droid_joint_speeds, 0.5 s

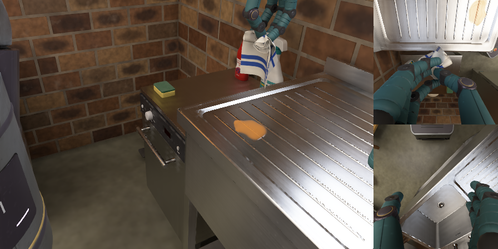R joints -18 50 3 83 -25 57 -54, 737 44 1091, 0 0 -100, 0 100 0, 202, tips 0 -119 232, 37 116 235, 0 116 235, -37 116 235. L joints 52 27 8 88 -23 53 12, 499 749 1077, -1 1 -100, -70 -71 0, 0, tips 0 7 229, 37 3 229, 0 -21 236, -37 7 229. Torso joints 201. Camera 537 -229 1343, -23 81 -54, 96 28 2

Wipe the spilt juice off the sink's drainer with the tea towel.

[0.00, 0.00, 0.00, 0.00, 0.00, 0.00, 0.00, 0.00, 0.000, 0.000, 0.000, 0.000, 0.000, 0.000, 0.000, 0.000, 0.000, 0.000, 0.000, 0.000, -0.34, 0.12, -0.01, -0.04, -0.10, 0.02, 0.38, 1.00, 0.000, 0.000, 0.000, 0.000, 0.000, 0.000, 0.000, 0.000, 0.000, 0.000, 0.000, 0.000, 0.000]
